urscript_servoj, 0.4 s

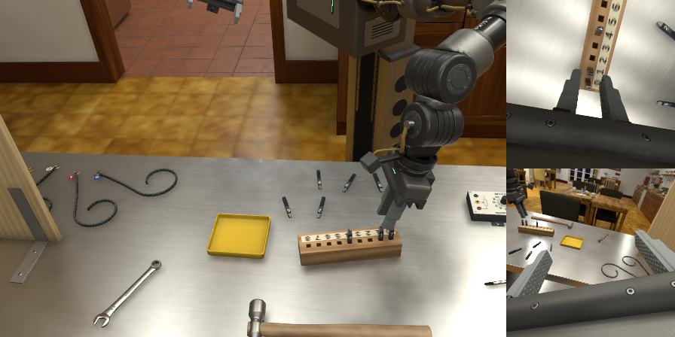R joints 95 41 -96 144 0 -42 -111, 441 1 303, 50 87 -7, 81 -43 40, 110. L joints -5 108 -10 93 -58 21 -106, 408 650 102, 24 -11 -96, -43 -90 0, 26. Torso joints 687. Camera 874 1135 771, -31 -71 -63, -88 46 -9
servoj([1.6526, 0.7241, -1.6829, 2.5094, -0.0007, -0.7290, -1.9372]) # right
rq_move(0) # right
servoj([-0.0926, 1.8777, -0.1751, 1.6230, -1.0133, 0.3739, -1.8483]) # left
rq_move(195) # left
set_torso([0.687])

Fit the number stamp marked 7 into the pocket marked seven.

servoj([1.6567, 0.7202, -1.6839, 2.5102, -0.0033, -0.7345, -1.9326]) # right
servoj([-0.0010, 1.8696, -0.2655, 1.6257, -1.0287, 0.3737, -1.8792]) # left
